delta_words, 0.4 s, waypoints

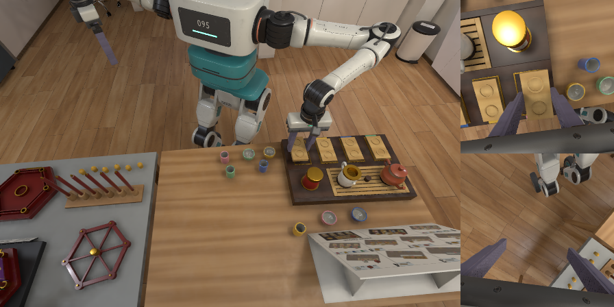R -475 482 790, 0 100 0, 52 0 -86, 128. L 231 695 483, 0 100 0, -100 0 -4, 55. Base. Camera 783, -3 83 55, 100 3 0

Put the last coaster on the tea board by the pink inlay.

R right 0 L right 18 down 19 away 7 tipaway 0 close 10 B500500500
